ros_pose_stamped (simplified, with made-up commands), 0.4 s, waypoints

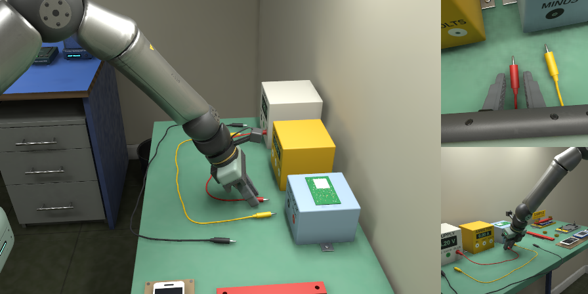R 632 275 15, 49 -5 -87, -10 -100 0, 24. Base. Camera 517 -471 624, 5 84 -53, 100 -7 -1
pose: {position: {x: 0.6317, y: 0.2748, z: 0.0153}, orientation: {x: 0.965, y: -0.047, z: 0.257, w: 0.013}}
gripper: {position: 0.0241}
base: {forward: 0.0000, left: 0.0000, turn_left: 0.000}

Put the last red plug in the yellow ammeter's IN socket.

pose: {position: {x: 0.6316, y: 0.2752, z: 0.0142}, orientation: {x: 0.965, y: -0.053, z: 0.258, w: 0.014}}
gripper: {position: 0.0001}
base: {forward: -0.0004, left: 0.0000, turn_left: 0.000}
